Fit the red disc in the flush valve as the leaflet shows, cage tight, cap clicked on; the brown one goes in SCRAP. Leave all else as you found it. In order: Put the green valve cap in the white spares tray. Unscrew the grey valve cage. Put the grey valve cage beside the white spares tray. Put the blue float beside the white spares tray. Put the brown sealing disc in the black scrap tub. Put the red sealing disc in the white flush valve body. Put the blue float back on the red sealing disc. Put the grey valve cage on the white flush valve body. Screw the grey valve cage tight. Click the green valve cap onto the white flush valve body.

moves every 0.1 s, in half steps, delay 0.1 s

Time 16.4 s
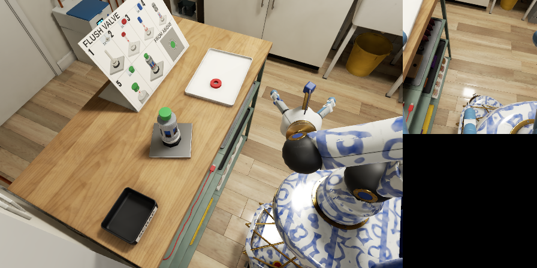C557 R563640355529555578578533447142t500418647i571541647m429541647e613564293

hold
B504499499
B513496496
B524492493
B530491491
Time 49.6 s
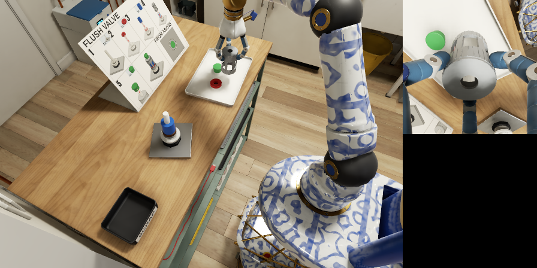C557 R526662441500600500503500400050t500467646i528517646m470517646e568583373

R528550536503522499500
R512536516503512499500
R503524503
R500512500i470481484
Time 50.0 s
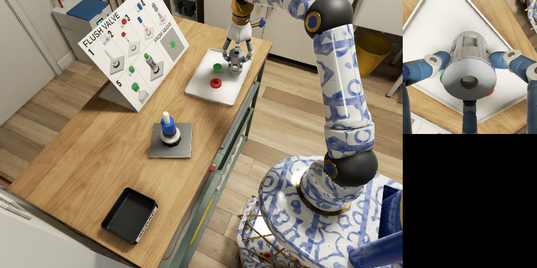C557 R532672449500600500486500401050t500467646i528517646m470517646e568589379

hold
hold
hold
R498500499500502500500t500513496i484490494m518489494
Rt500501500i499500500m501500500
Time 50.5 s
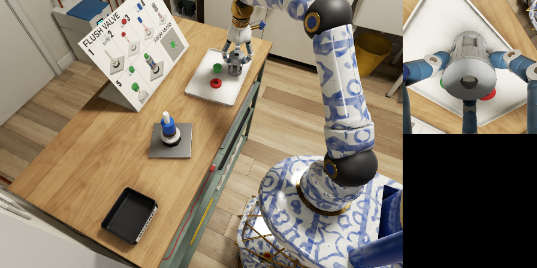C557 R532674449500600501486501401050t500467646i528517646m470517646e568589380

R500500500500502500500t500499500i501500500m499500500
Rt500499500i501501500m499501500
Rt500499500i501501500m499500500
R500498500t500498500i502501500m498501500
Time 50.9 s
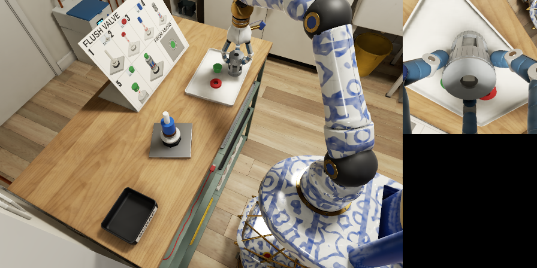C557 R532674449500600501484501401055t500464646i530518646m468518647e568589380

R500490500t500493500i507504500m494503500
R501476498t500493500
R499456497t500496500m496502500
R497440497m499501500
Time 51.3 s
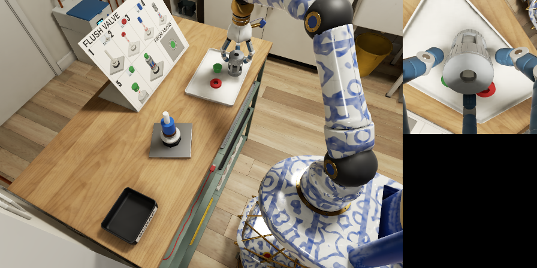C557 R532670449500600501484501401068t500458646i536521646m463521647e568588379

R485438480500502500500
R471446461498504499500
R454454440498506499500
R443462426500506500500
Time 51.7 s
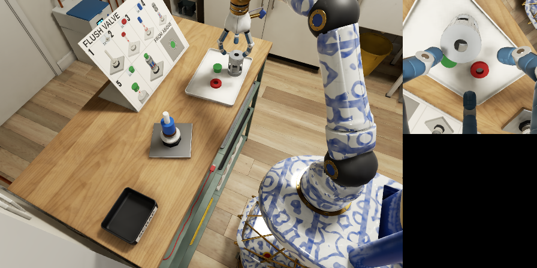C557 R528658444500600501482501402069t500457646i537522646m463521646e568584374

R437470415500506500500
R434476412500506500500
R434482413497506501500
R434484413497506501500
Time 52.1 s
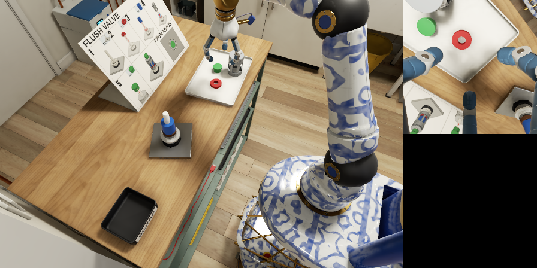C557 R515653426500600501478501403069t500457646i537522646m463521646e565577364

R434486412
R434488412498504499500
R434490413498506499500
R434492413500506500500
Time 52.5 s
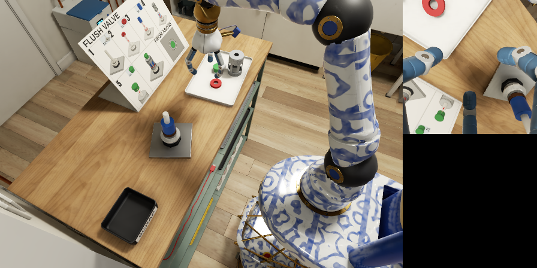C557 R501650408500600501474501403069t500457646i537522646m463521646e562573355

R434492412499506502500
R434494412499506502500
R434496413498506499500
R432496413498506499500
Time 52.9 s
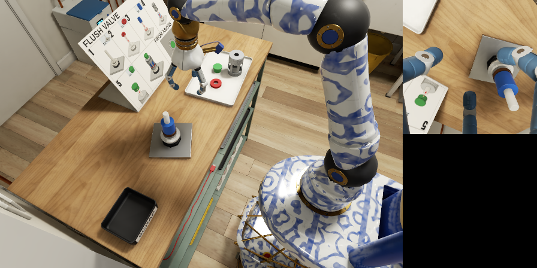C557 R487649389500600501470501405069t500457646i537522646m463521646e557572349

R434498412
R436498417499504502500
R451500434499504502500
R465500456499504502500
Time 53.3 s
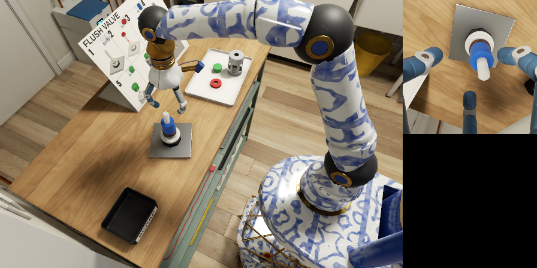C557 R474648372500600501466501406069t500457646i537522646m463521646e551573345

R484500477
hold
hold
hold
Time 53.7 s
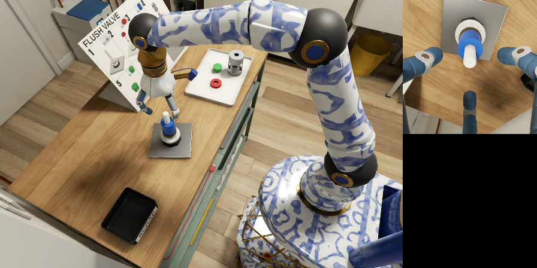C557 R471648367500600500465500406069t500457646i537522646m463521646e548574344

hold
R500514500t500502500i498498500m502499500
R500530500t500504500i496497500m504498500
R500554500t500504500m504498500
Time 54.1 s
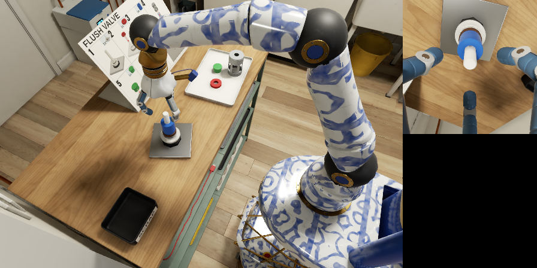C557 R471650367500600500465500406067t500458646i536521646m464521647e548574344

R500568500t500504500i496498500m504498500
R500566500t500504500i496498500m504498500
R500552500t500504500i496498500m504498500
R500534500500500500500t500504500i496498500m504498500
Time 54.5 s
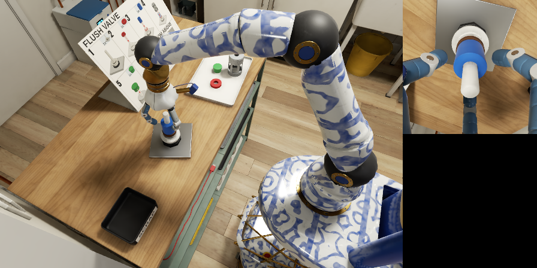C557 R471663367500600500465500406057t500463646i531518646m469518647e546576345

R500520500t500504500i496498500m504497500
R500508500t500504500i497498500m504497500
R502502501t500504500i497498500m504498500
Rt500504500i497498500m504498500
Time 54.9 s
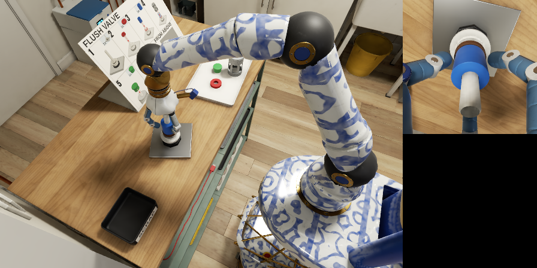C557 R471667367500600500465500406046t500468646i527516646m473515647e545577346

Rt500504500i497498500m504498500
Rt500504500i497498500m504498500
Rt500504500i497498500m504498500
Rt500501500i501500500m501500500
Rt500505498i493496497m508495496
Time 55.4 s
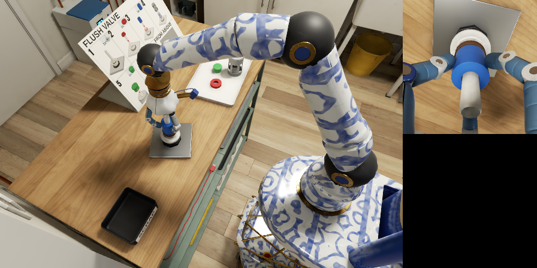C557 R471667368500600500465500406038t500473647i524514647m477514647e545577346

R500498500t500512495i484491493m516490492
R500482500t500517493i478488489m522487488
R500460500
R501440498i480489490
R500430500
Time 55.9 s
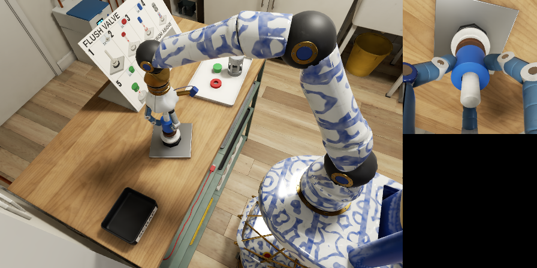C557 R471663368500600500465500406035t500475646i523513645m478512646e546576346

R500424500
R502428501
R505442504
R510460511500502500500
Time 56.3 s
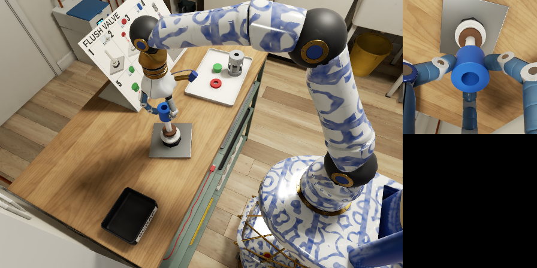C557 R471648368500600500465500406035t500475646i522513645m478512646e548574344

R531482529500506500500
R549502548500508500500
R562518563501510498500
R569530570501510498500
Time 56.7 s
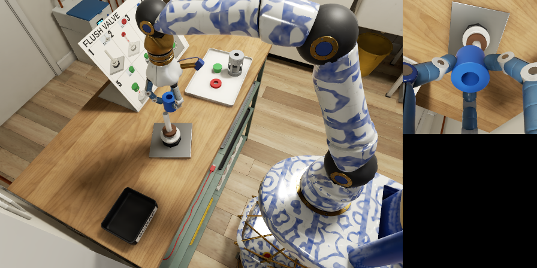C557 R476643373499600500462500408035t500475646i522513645m478512646e552572344

R571538571500510500500
R570542569500512500500
R568546568500512500500
R568548570501512498500
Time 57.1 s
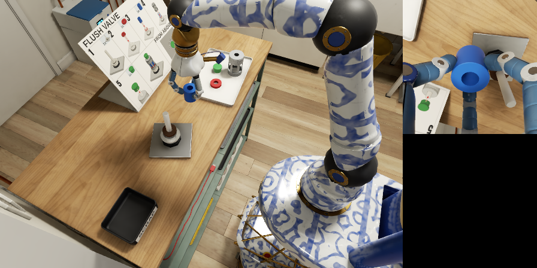C557 R491651388500600500455500411035t500475646i522513645m478512646e559570346

R568550568501510498500i481488490m521489489
R567552567500510500500
R565556564500512500500
R564560563500512500500
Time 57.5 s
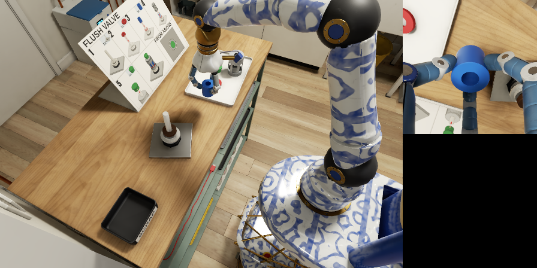C557 R505661402500600500448500414035t500475646i523513645m478512646e562571351

R560564562503512499500
R556566556503510499500
R539560539502508501500
R523550523500506500500
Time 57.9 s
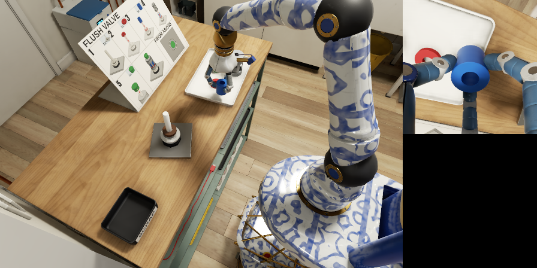C557 R517675415500600500441500419035t500475646i523513645m479512646e563574359

R509536509
R504524502
R500512500502500501500
hold
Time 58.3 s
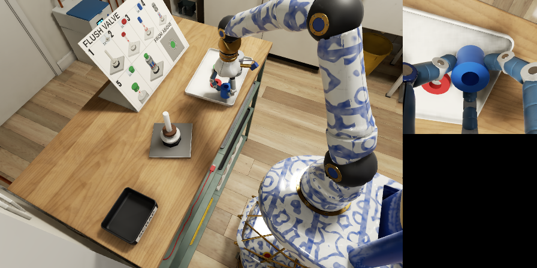C557 R521683418500600500439500421035t500475646i523513645m479512646e562577363

hold
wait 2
R500498500500498500500t500512495i485491493m516492493
Rt500504498i495497498m506497498
R500500500500498500500t500499500i501500500m499500500
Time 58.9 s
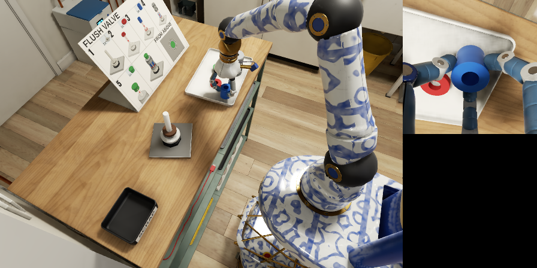C557 R520684418500600500439500420035t500475646i523513646m478512646e562577363

Rt500499500i501501500m499500500
Rt500498500i501501500m499501500
R500498500t500498500i501501500m498501500
R500488500t500494500i505503500m494503500
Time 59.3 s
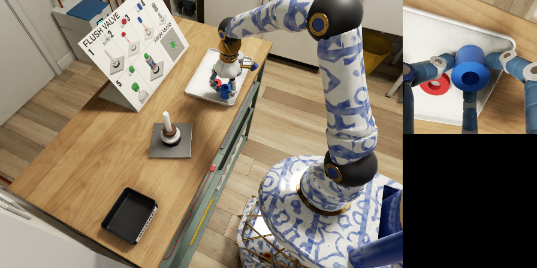C557 R520684418500600500440500420040t500472646i525514646m476514646e562577363

R500474500t500489500i510506500m489506500
R499454497t500485500i514508500m486508500
R494438493500498500500t500486500i512507500m487508500
R476430474
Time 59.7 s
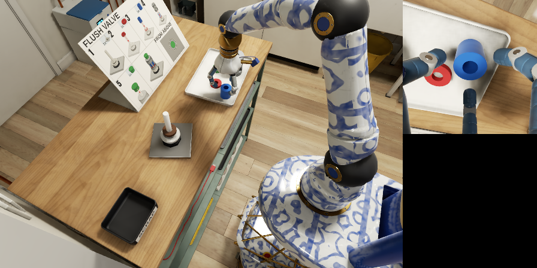C557 R520677417500600500440500420066t500459646i536520646m465520646e564576361

R457430454500496500500
R439438440
R432448432498496499500
R426456425498496499500
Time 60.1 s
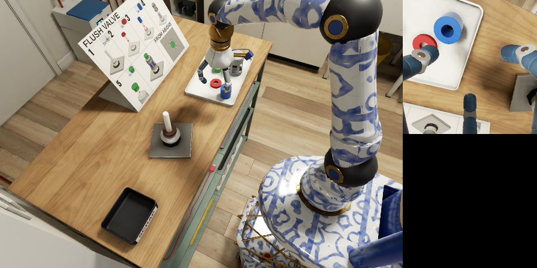C557 R511663408500600501442501419078t500453646i541523646m459524646e564571354

R423460422498494499500
R423464422
R421468423500496500500
R422472424500496500500
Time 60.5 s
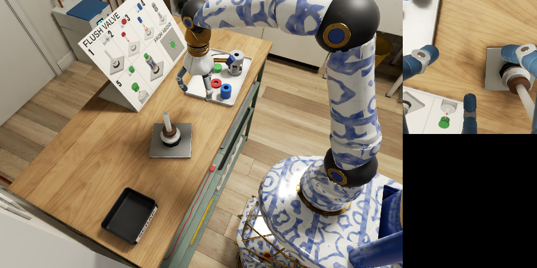C557 R495655392501600501445501417079t500453646i541523646m459524646e560570348

R421474421499494502500
R423478422
R424480425497496501500
R440484438
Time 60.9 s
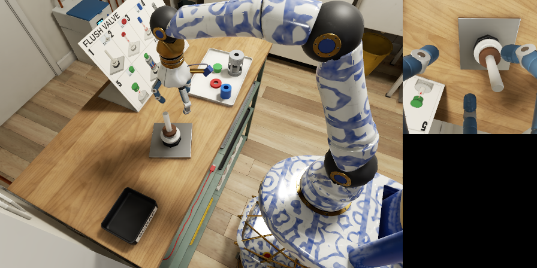C557 R479650375500600501447501415079t500453646i541523646m459524646e553572344

R458490457500498500500
R479496479
hold
R500500500
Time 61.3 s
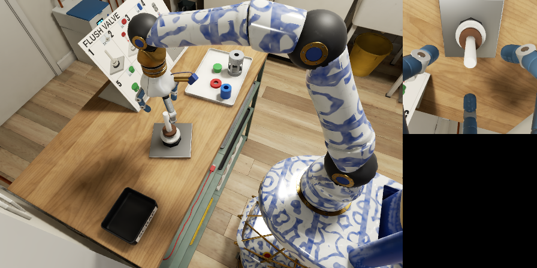C557 R471648367501600501448501414079t500453646i541523646m459524646e548574343

hold
R500502500t500503500i498499500m502499500
R500520500t500505500i496498500m504497500
R502542501
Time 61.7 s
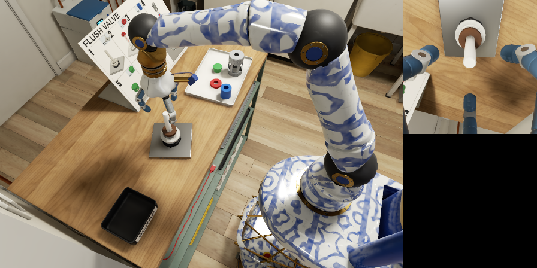C557 R471649367500600501448501414077t500454646i540523646m459524646e548574343

R500572500t500505500i496498500m504497500
R499592502t500504500i496498500m504498500
R499594502499498502500t500504500m504498500
R502582501t500504500i496498500m504498500
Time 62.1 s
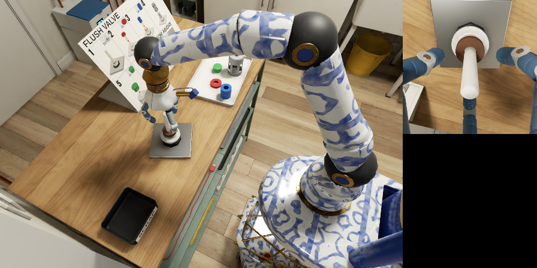C557 R471664367501600500449501414066t500460646i536521646m464520646e545576345

R502556501t500504500m504498500
R500532500t500504500i496498500m504498500
Rt500504500m504498500
R501502498t500504500i496498500m504498500
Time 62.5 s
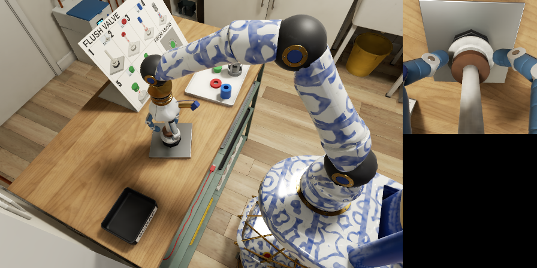C557 R471675368500600500449500414056t500465646i532519646m469518646e542579347

Rt500504500m504498500
Rt500504500i497498500m504498500
Rt500504500i497498500m504498500
Rt500504500i497498500m504498500
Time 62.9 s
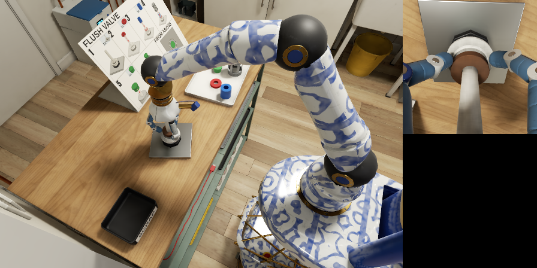C557 R471675367500600500449500414047t500470646i528517646m473516646e542579347

Rt500504500i497498500m504498500
Rt500499500i497498500m499500500
Rt500502500m503498499
R500500500t500508497i491495497m511493496
R500496500t500515494i485491493m518489492
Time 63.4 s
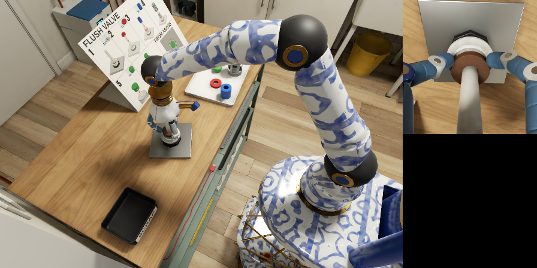C557 R471675367500600500449500414043t500471647i526515646m474515647e542579347

R500480500t500516494i482490492m520489491
R500462500
R500442500
R500430500
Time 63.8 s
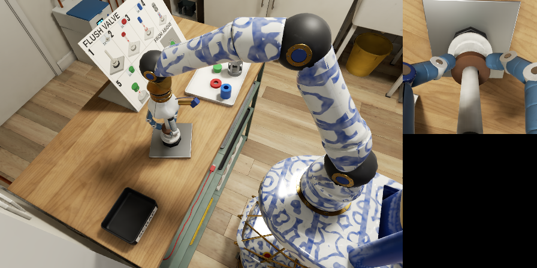C557 R471670367500600500449500414040t500473646i525515646m476514646e544578346

R500424500
R500426500
R501432498
R499444493499502497500
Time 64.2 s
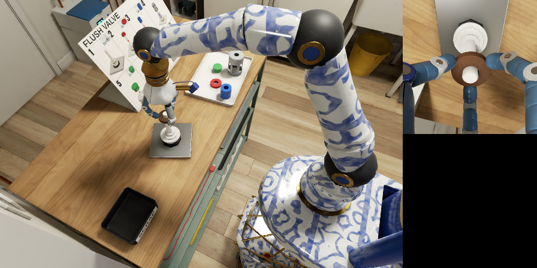C557 R471654367499600500449500414040t500473646i525515646m476514646e547575344

R492462474498504499500
R484482453500506500500
R475502429500510500500
R467516411500512500500
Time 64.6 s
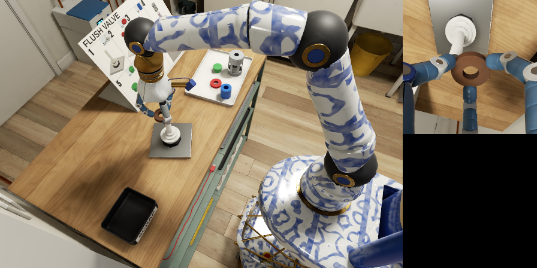C557 R469648361500600500446500416040t500473646i524515646m476514646e547574341

R466526404500512500500
R467532402500512500500
R466536404498512499500i484489492
R466538404498510499500
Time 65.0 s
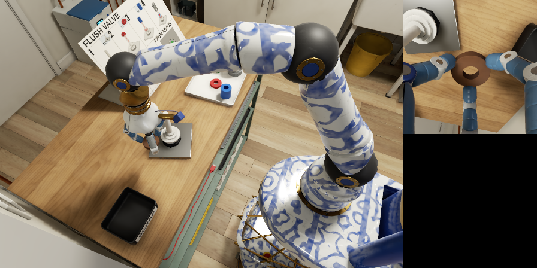C557 R462654341500600500439500421040t500473646i525515646m476514646e542575335

R467540407499510502500
R469542407499512502500
R469544407499512502500
R468544409499512502500
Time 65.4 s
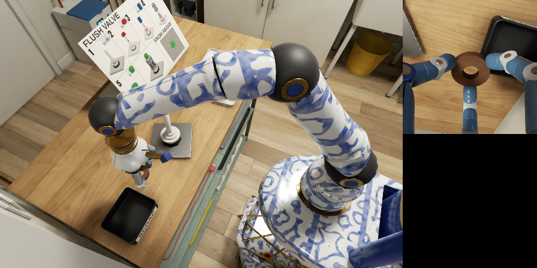C557 R455662321500600500432500426040t500473646i525514645m476514646e535579329

R469548412499512502500
R470550419499510502500
R479544440500508500500
R488534462500506500500
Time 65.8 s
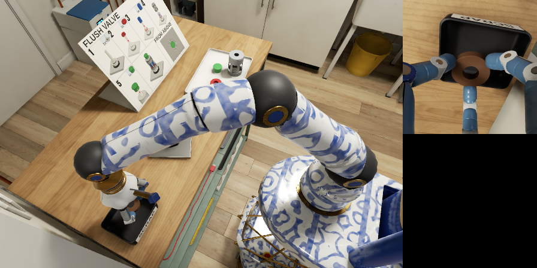C557 R449672303500600500427500432040t500473646i525514645m476514646e526586321

R495518482
hold
hold
hold
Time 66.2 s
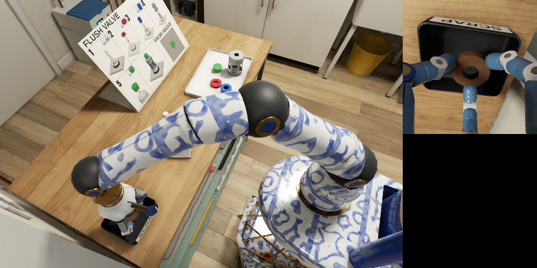C557 R448676300500600501426501433040t500473646i525514645m476514646e523589318

hold
R501518507
R501536513
R501550512
R500552504499500502500
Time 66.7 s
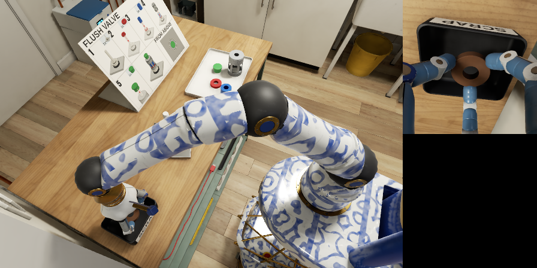C557 R448680301500600500426501433040t500473646i525514645m476514646e523590319

R500544500
R500526500
R502512501
hold
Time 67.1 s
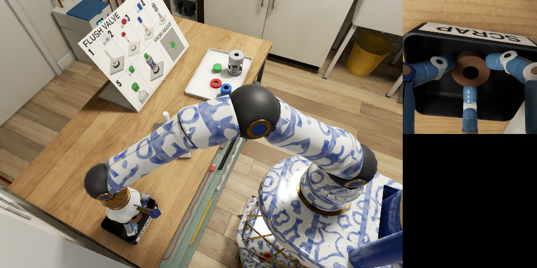C557 R448688302500600500426500433040t500473646i525514645m476514646e521593319

R500500500
hold
Rt500511496i488492495m515492494
R500500500500502500500t500504499i496497499m505497499
R500500500500504500500t500499500i501500500m499500500
Rt500499500i501501500m499500500
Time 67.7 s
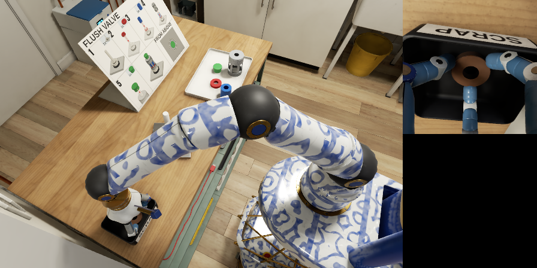C557 R448689302500600500425500434040t500473646i525515646m475515646e520593319

Rt500498500i501501500m499501500
Rt500498500i501501500m498501500
R502498501t500494500i504502500m496503500
R502488501
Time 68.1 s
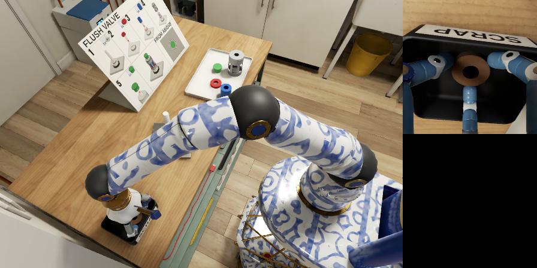C557 R448689302500600500424500435045t500470646i527516646m473516647e520593319

R500474500
R500448500
R503424503500502500500m499500500
R514408513500506500500
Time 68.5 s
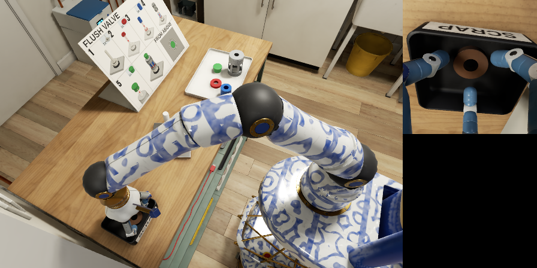C557 R448684302500600500424500435054t500465647i531518646m470518647e522591319

R526406525498508499500
R542414543499508497500
R554430561501508498500
R561446573501508498500
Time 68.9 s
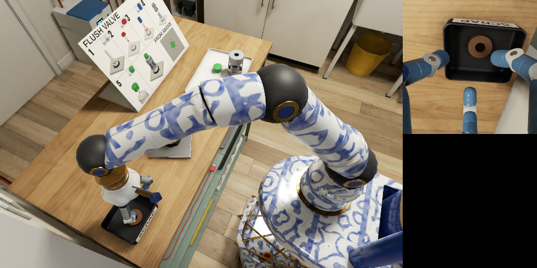C557 R453665307499600500421499438055t500465646i531518646m469518647e531582322

R567458580501508498500
R567470585501508498500
R567478589501510498500
R564486592499510497500
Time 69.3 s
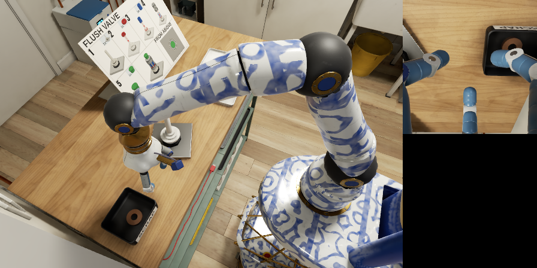C557 R466656323499600500418499443055t500465646i531518646m469518647e545572327

R562492596501508498500
R558496596501508498500
R557500598501510498500
R556504600501510498500
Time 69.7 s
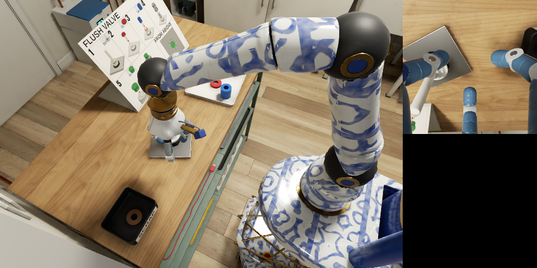C557 R479653342499600500414499448055t500465646i531518646m469518647e556567330

R554508599501508498500
R552510600501508498500
R547512600501510498500
R546516599500510500500
